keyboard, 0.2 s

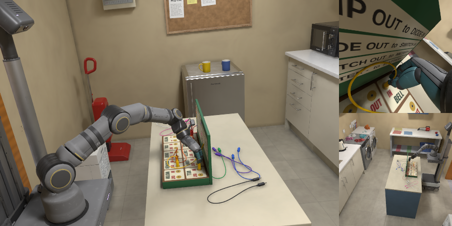R 66 667 1096, 19 98 9, 44 -1 -90, 0, tips 13 33 104, 18 46 106, 3 45 105. Base. Camera 756, -3 37 93, 100 9 0

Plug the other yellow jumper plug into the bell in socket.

> f5 s1
